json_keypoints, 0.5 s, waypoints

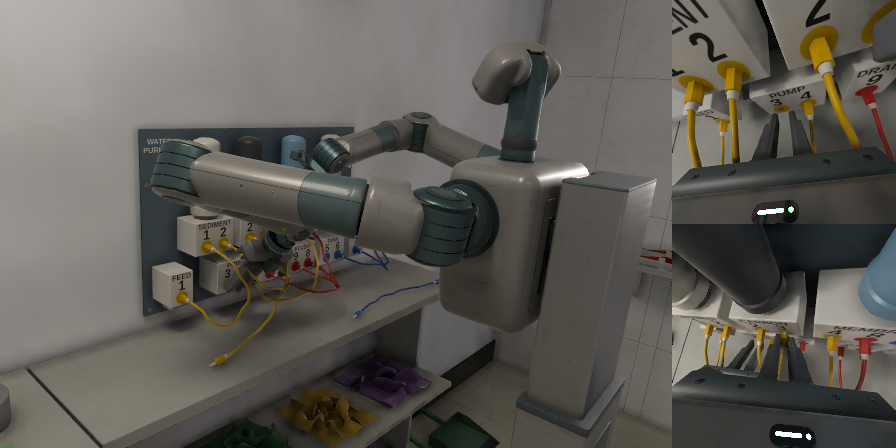R 638 79 220, 48 28 -83, 1 -95 -31, 14. L 639 196 104, 64 15 -75, 0 -98 -20, 19. Camera -341 969 590, 63 -74 -25, -75 -66 6
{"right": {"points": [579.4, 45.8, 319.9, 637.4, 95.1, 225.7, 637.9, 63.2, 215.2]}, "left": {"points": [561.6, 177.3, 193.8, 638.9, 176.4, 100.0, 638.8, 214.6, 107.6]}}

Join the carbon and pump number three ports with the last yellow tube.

{"right": {"points": [586.0, 45.7, 319.2, 645.6, 87.9, 223.5, 645.7, 68.9, 217.2]}, "left": {"points": [562.5, 177.0, 192.7, 639.9, 176.5, 99.0, 639.7, 214.6, 106.7]}}
